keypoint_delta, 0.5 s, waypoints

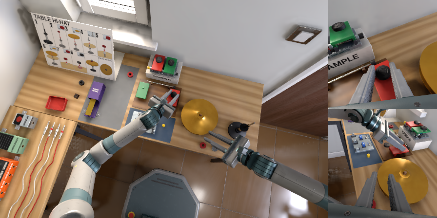R 219 896 126, -61 60 51, 64 0 77, 26. L 63 1002 374, 47 56 68, 82 0 -57, 34. Base. Camera 1051, 1 96 28, 100 -1 0

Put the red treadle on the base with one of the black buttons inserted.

R500501502501500500501500500 L500501502470504516526504477 B500500500
